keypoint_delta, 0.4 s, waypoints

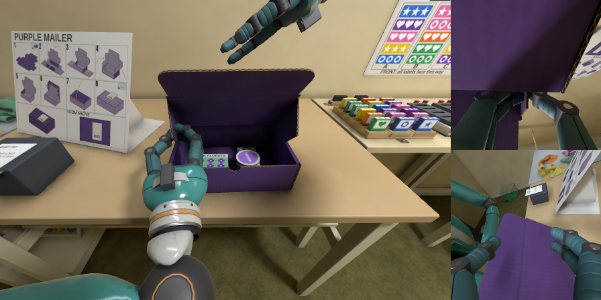R 19 27 308, -81 51 -30, -14 33 93, 74, tips 0 -46 145, 12 45 147, -12 45 147. L -94 168 260, -21 -16 96, -98 10 -19, 0, tips 0 7 145, 12 -7 146, -12 -8 146. Base. Head 0 38. Camera 1045, 0 61 79, 100 0 0

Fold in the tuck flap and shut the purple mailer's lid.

R445540509496454489513509449t500500500m500500500 L500500501495502498504501500t500472481i500522488m500523488 B500500500 E499500
